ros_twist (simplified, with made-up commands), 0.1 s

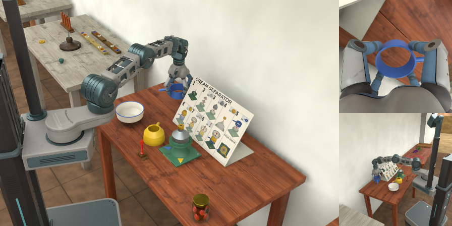R 639 389 96, 0 0 -100, -30 95 0, 91, tips 0 -54 157, 55 0 157, 0 56 158, -55 0 157. Base. Camera 197 -1358 1216, 18 80 -58, 98 -22 0

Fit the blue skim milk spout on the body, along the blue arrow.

twist: {linear: {x: -0.002, y: -0.004, z: 0.188}, angular: {x: 0.00, y: 0.00, z: 0.00}}
gripper: {position: 0.077}
thumb: {thumb_x: 0.000, thumb_y: -0.017, thumb_z: 0.011}
index: {index_x: 0.000, index_y: 0.000, index_z: 0.000}
middle: {middle_x: 0.000, middle_y: 0.000, middle_z: 0.000}
ring: {ring_x: -0.010, ring_y: 0.000, ring_z: 0.000}
cmd_vel: {linear: {x: 0.000, y: 0.000}, angular: {z: 0.00}}
